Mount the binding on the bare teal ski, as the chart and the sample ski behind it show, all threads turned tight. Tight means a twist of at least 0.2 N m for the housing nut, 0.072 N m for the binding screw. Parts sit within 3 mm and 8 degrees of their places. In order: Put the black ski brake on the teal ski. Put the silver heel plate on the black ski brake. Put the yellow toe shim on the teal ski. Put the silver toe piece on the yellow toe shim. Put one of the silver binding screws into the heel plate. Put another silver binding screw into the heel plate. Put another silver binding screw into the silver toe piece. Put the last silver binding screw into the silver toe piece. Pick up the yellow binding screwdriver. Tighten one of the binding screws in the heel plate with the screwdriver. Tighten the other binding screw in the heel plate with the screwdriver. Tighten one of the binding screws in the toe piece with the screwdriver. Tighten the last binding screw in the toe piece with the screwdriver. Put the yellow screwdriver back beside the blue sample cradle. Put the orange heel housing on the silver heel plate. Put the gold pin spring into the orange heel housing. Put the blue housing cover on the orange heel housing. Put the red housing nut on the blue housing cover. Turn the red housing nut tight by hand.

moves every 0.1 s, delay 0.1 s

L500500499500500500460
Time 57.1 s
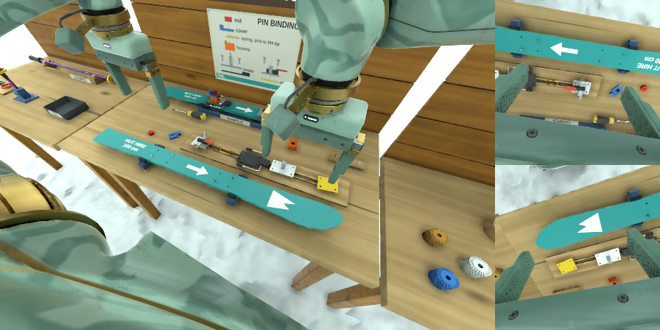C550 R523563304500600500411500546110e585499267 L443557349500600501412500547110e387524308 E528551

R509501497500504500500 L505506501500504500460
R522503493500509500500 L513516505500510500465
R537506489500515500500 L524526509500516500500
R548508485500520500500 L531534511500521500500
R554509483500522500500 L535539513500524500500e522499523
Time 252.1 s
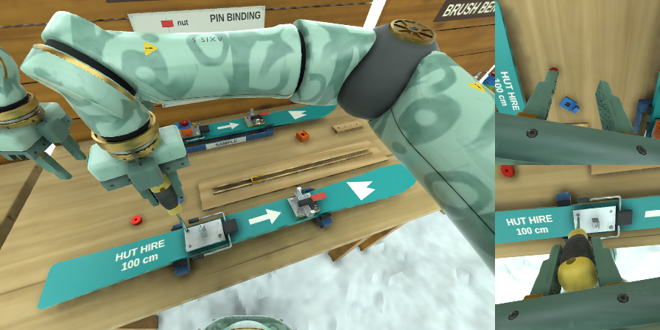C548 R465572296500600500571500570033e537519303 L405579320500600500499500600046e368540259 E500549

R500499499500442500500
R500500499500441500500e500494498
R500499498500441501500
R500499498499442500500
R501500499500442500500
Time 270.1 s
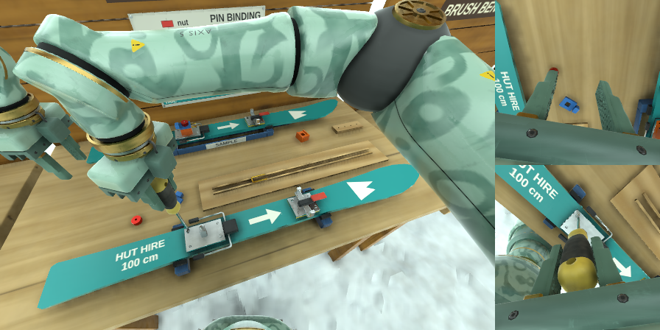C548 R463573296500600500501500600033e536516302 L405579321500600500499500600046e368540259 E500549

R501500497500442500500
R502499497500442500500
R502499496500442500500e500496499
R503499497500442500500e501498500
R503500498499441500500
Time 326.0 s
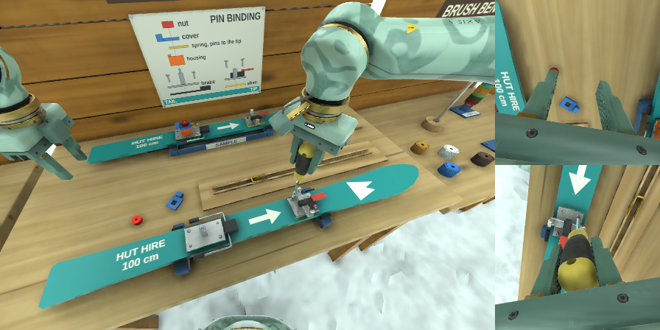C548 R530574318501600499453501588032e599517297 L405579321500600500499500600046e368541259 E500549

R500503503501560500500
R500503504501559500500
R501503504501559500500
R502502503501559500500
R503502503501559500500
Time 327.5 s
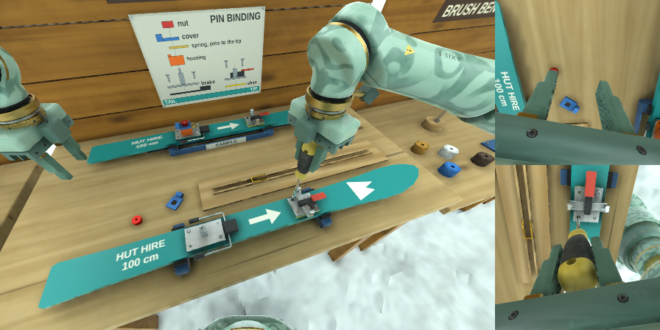C548 R533574319501600500537500407032e600536299 L405579321500600500499500600046e368540259 E500549

R500501497501555500500
R500498498501534501500
R500495499500508501500
R499494501500477501500
R499497502500453501500
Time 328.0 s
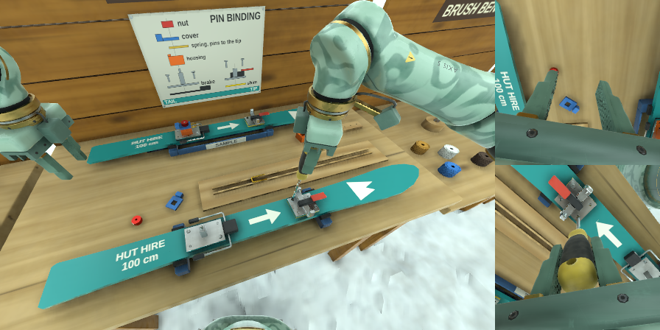C548 R533573318500600500482500402032e600538299 L405579321500600500499500600046e368540259 E500549

R500499503500444500500
R500499503500442500500
R499499503500442501500
R498499502500441501500
R498499501500442501500
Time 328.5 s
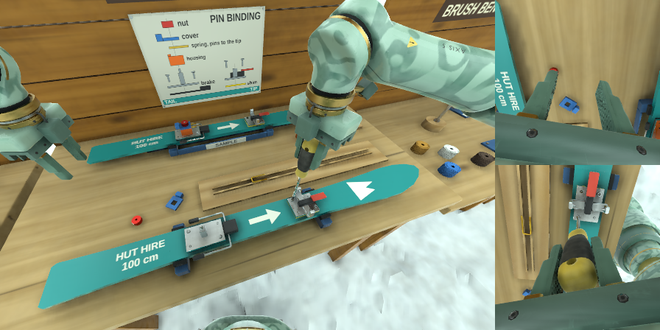C548 R532573320500600499578500437032e600530299 L405579321500600500499500600046e368540259 E500549

R497499500500442501500
R497499500501441501500
R497499499501441500500
R497499498500442500500
R497499498500442501500
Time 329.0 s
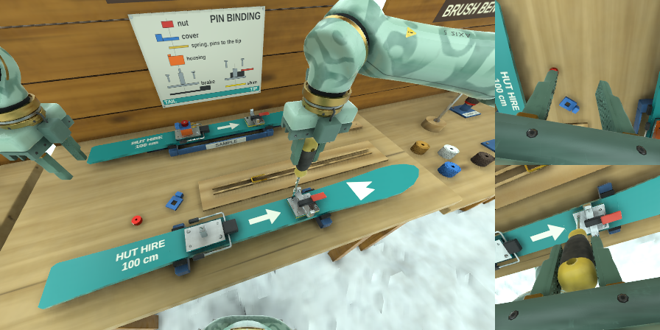C548 R531572320500600500591500542032e599523298 L405579321500600500499500600046e368540259 E500549

R498499497500441501500
R499500496500442500500
R499499496500442500500
R499499496500442500500
R501499496499442500500
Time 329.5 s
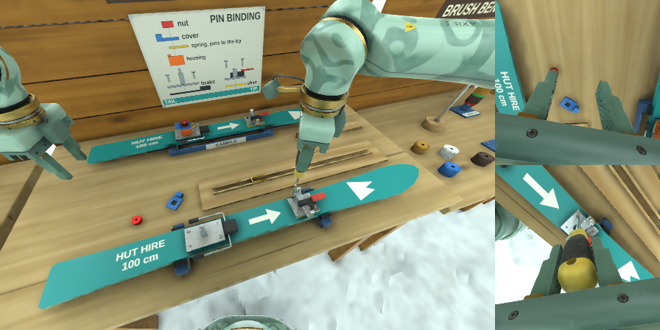C548 R530572318500600500501500600032e599518297 L405579321500600500499500600046e368540259 E500549

R502499496499441500500
R502499497500441501500
R503499497500442501500
R503500498500442500500
R503501499500446500500
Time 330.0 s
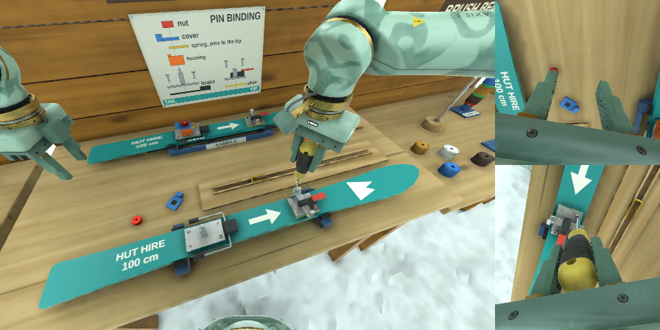C548 R531573317500600500406500534032e600514295 L405579321500600500499500600046e368540259 E500549

R502500499500466500500
hold
hold
R500500499500500500500
hold
R500503499
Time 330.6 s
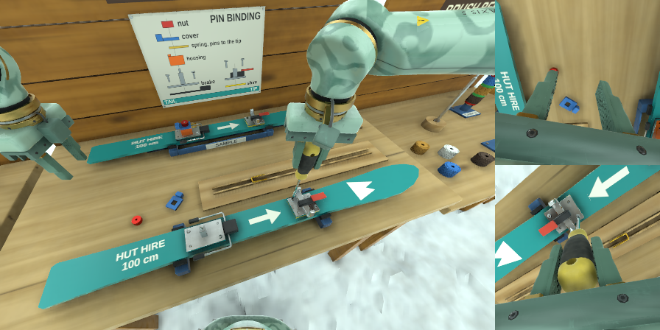C548 R531573317500600500400500505032e601513295 L405579321500600500499500600046e368540259 E500549

R500505499500504500500
R499503500500525500500
R497502501500547500500
R497502501500556500500
R497502502500558500500
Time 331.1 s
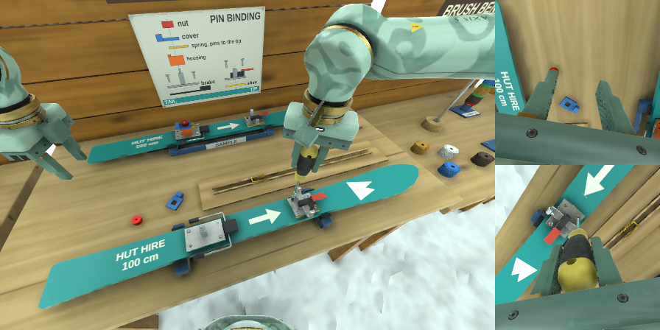C548 R531574317500600500413500550032e600515296 L405579321500600500499500600046e368541259 E500549

R498502503500559500500
R498502503501560500500
R499502503501560500500
R500502503501559500500e501513503
R501502504500559500500
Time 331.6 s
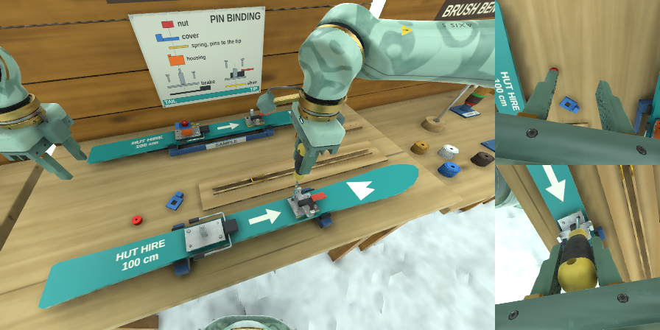C548 R530574318501600500519500598032e599520298 L405579321500600500499500600046e368540259 E500549

R502502504500559500500
R502502502501559500500
R503502501501559500500
R503502501501559500500
R503502501500560500500
